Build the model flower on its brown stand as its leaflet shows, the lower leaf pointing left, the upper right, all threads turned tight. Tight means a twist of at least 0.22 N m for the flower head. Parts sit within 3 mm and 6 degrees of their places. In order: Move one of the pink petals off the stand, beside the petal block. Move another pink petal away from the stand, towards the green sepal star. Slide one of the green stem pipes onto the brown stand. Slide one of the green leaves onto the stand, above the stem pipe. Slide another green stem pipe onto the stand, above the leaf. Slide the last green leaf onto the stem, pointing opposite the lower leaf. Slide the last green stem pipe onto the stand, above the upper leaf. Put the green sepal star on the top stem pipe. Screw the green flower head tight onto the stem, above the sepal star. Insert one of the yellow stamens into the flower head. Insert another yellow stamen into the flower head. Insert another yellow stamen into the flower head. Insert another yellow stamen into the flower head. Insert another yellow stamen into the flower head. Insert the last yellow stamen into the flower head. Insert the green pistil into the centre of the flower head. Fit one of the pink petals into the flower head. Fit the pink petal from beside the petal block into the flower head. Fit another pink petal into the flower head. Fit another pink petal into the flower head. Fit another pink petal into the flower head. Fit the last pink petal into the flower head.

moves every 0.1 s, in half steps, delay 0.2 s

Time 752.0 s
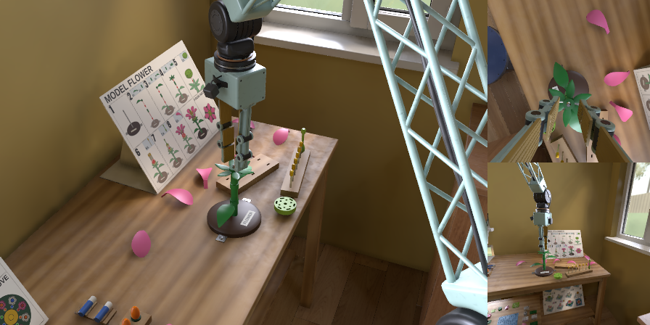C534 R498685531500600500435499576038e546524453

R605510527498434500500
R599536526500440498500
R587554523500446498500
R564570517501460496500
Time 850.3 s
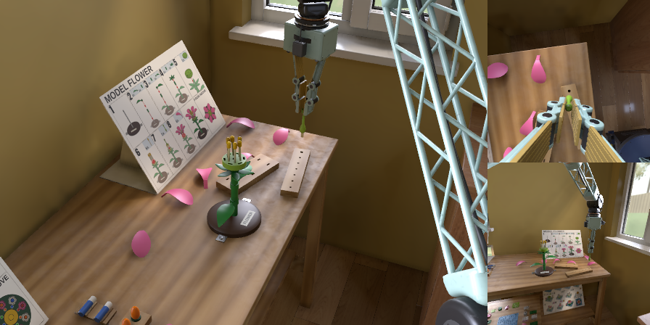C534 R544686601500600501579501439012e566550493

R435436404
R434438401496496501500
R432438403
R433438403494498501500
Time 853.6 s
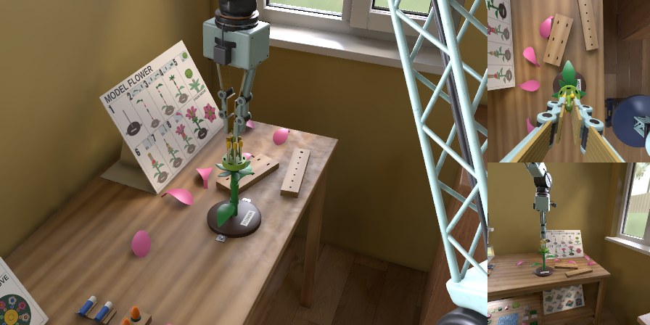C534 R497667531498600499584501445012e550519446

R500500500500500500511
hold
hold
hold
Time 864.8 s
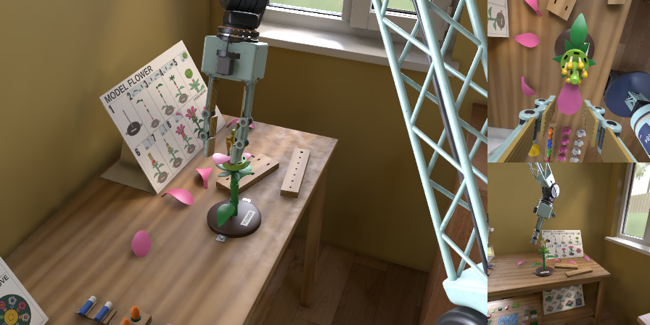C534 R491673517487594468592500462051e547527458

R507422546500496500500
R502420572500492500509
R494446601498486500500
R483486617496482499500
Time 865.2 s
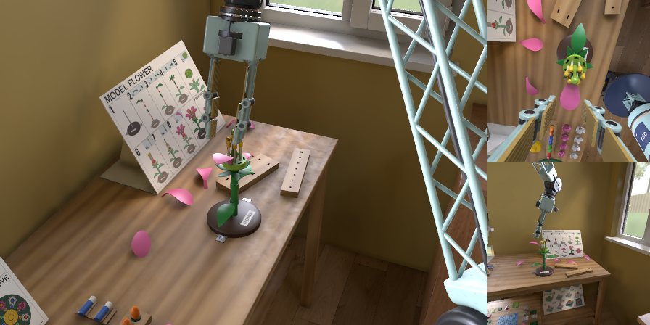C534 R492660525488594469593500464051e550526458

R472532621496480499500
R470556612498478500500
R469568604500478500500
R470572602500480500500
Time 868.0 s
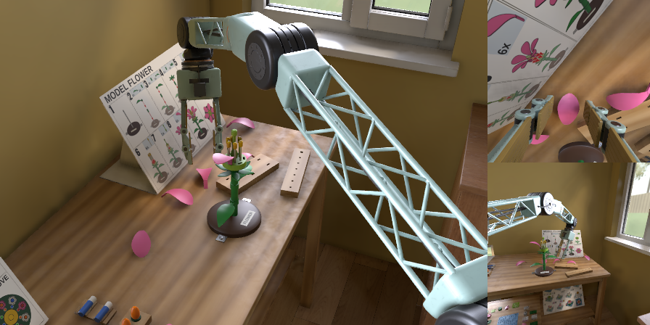C534 R474726585505592461599500512060e521618517

R501512496
R500504498
hold
hold
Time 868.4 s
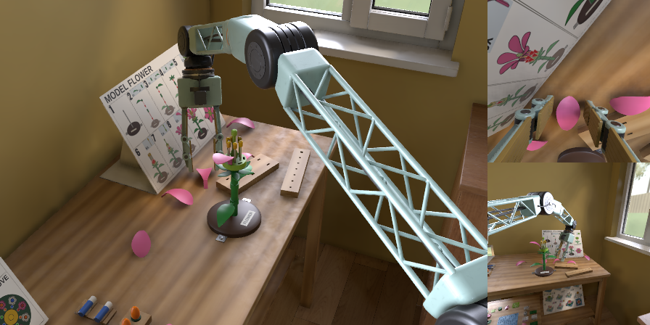C534 R474729584505592461599500512060e521617516

R500498500500500500478
hold
R500500500
hold
hold
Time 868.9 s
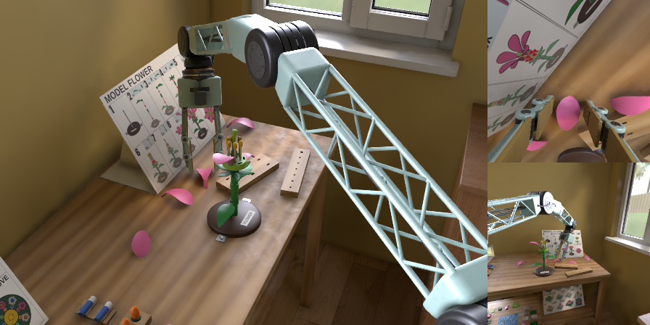C534 R474729584505592461599500512048e521617516

hold
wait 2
R500474500500500502490
R500446498502498502500
R502412490505496503500
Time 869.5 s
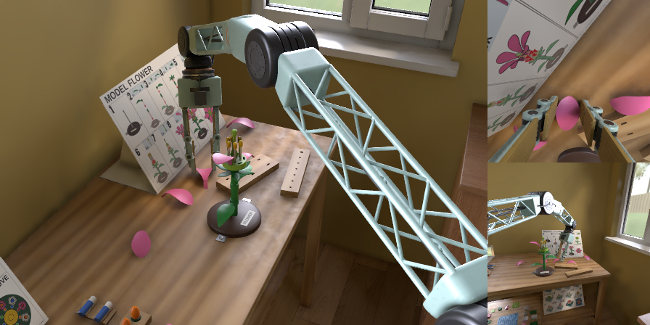C534 R474728584505592461599500512044e521616516

R503400484509494504500
R507402477513492507500
R507414473516490509500
R506426471516488509500
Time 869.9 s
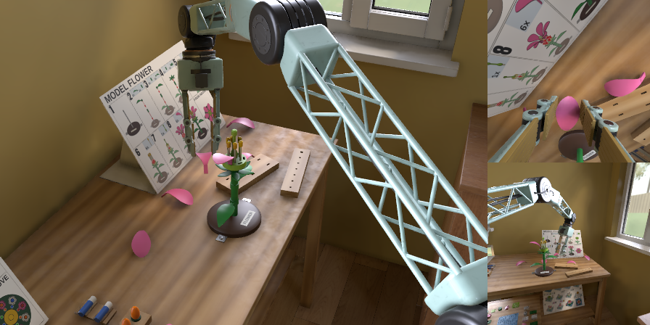C534 R475712582503594466599502515044e523602512

R506428471518488510500
R509432467520486510500
R509432463522486511500
R510434461523484509500
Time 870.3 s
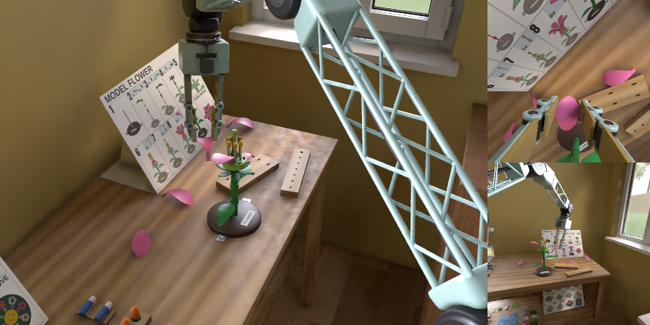C534 R476695575498598480596508526044e529568495

R508432459525484509500
R508430459525482509500
R510426457527482509500
R511428455527482507500
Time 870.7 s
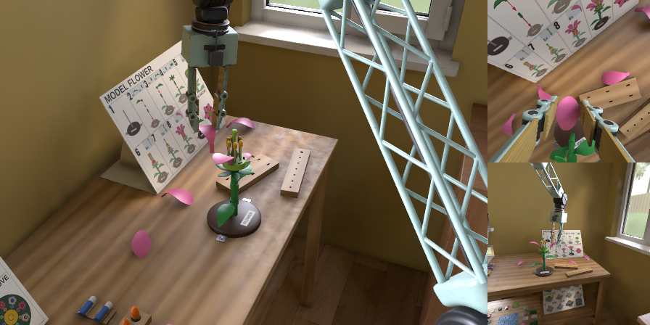C534 R478682567491600497592509538044e536545477

R512426449529482508500
R515430446529482506500
R525452436529482506500
R532484429524484503500
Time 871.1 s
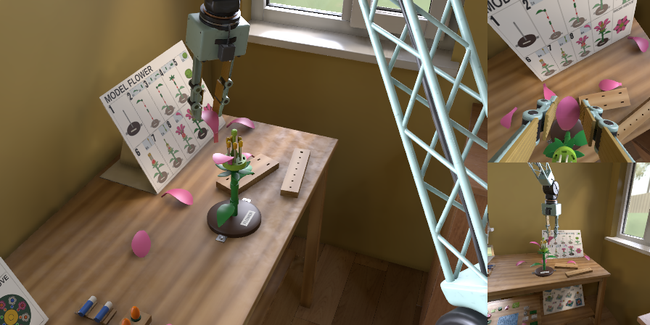C534 R481667557484597517586505552044e545525455

R532516439514490501500
R525528458504496499500
R514526482
hold
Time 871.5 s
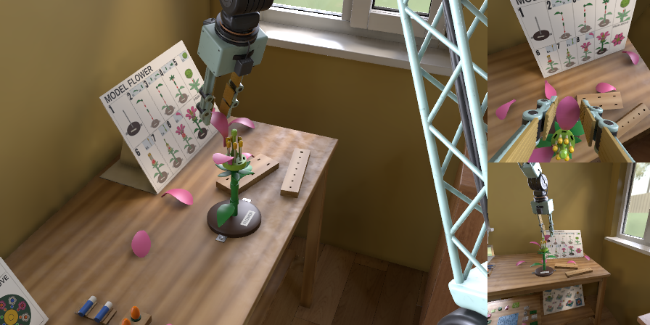C534 R487668545480594529581499558044e552516441

hold
hold
hold
R498502500
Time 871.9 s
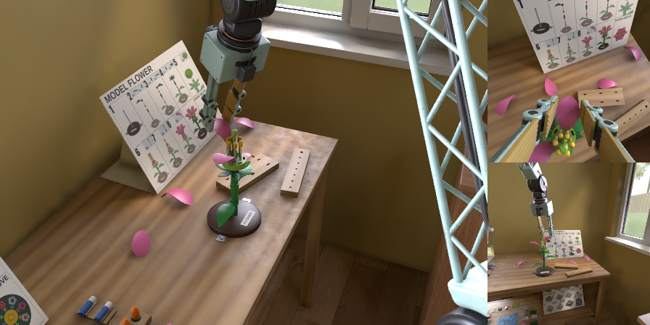C534 R488669544481594527581499558044e552517441

R498506500
R498508500
R500510500
R500512500
R500514500
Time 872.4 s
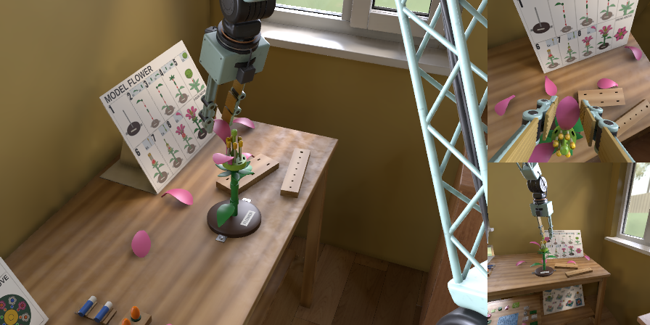C534 R487670544481594527581499558044e551517442

R500514500
R500510500
R500506500500500502500
hold
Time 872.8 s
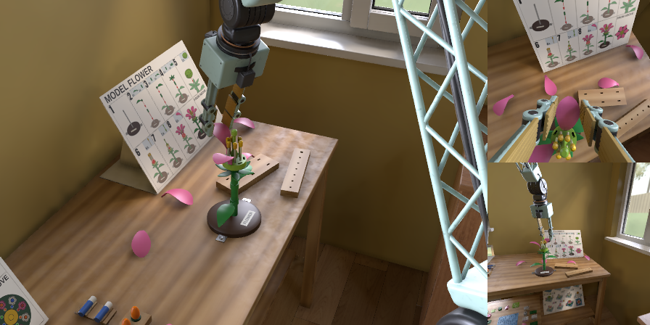C534 R487673544481594527581499558044e550518443

hold
R500500500500500500510
R500500500500500500507
hold
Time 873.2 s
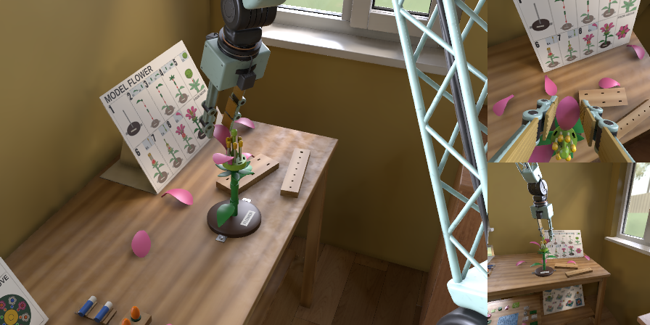C534 R487673544481594527581500559044e551518444

hold
hold
hold
R498474498
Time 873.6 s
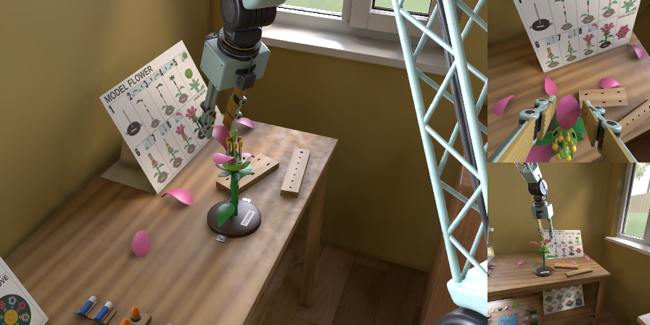C534 R487673544481594527581500559051e551518444

R492454490500502500500
R471456462498510500500
R448488433498518498509
R434520413498522498500
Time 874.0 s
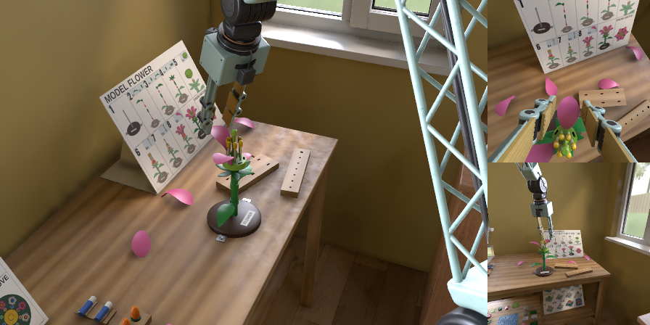C534 R487668543480594528581500558051e552516441

R431540407498522498500
R430554409496522499500
R429554404496522501500
R429550406498522502500
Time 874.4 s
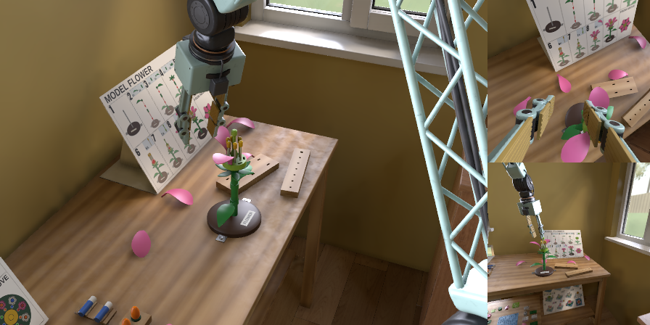C534 R473672525486595529590499544060e542516432

R429552406498522502500
R432558411496522501500
R436564420496520501500
R444572434498518502500
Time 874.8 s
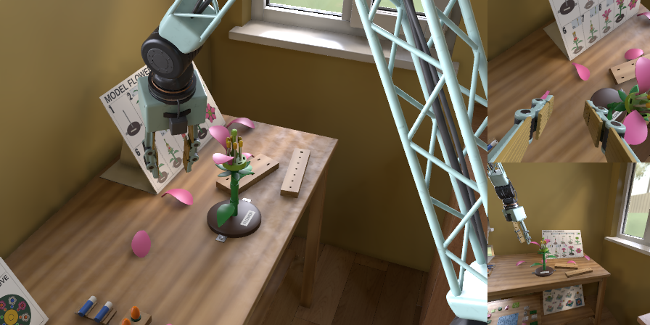C534 R459683506491595531596499529060e528519427

R451580450498514502500
R461586468498510502500
R469588484498508502500
R480586498498506502500
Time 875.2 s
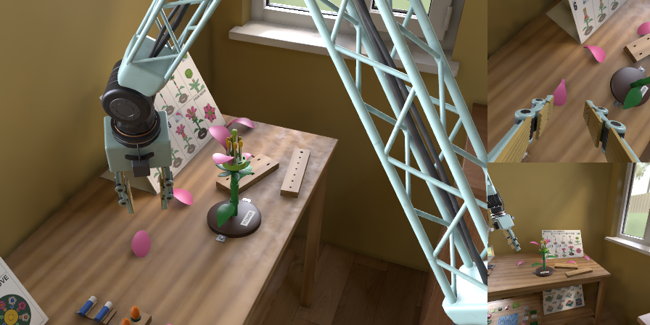C534 R447698494496595532599499517060e512528427

R488580508
R493568515
R495556515499500504500
R498532510
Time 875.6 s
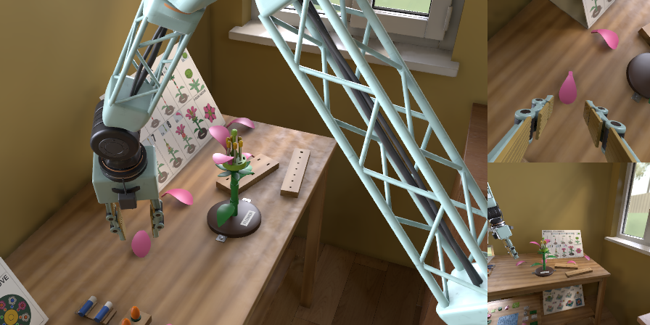C534 R443715493497595531599499513060e501538433

hold
R500498500
hold
hold
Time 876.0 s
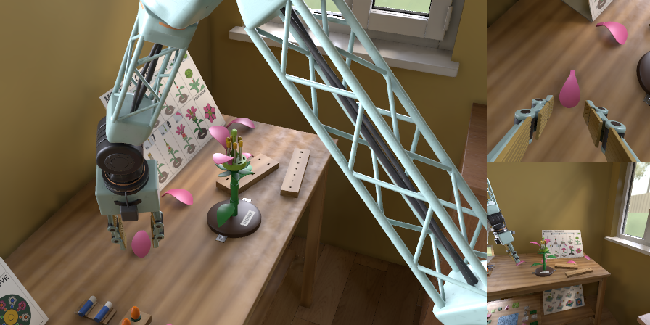C534 R443721495496595531599500513060e499540435

hold
R501516506
R500530510
R499540514
R498532512
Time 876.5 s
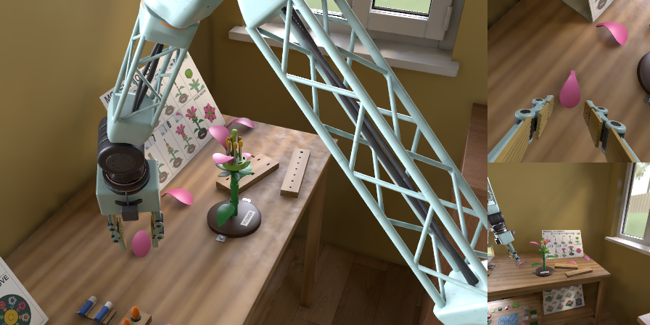C534 R443722496496595530599500513060e497542437

R498522510
R499514504
hold
hold
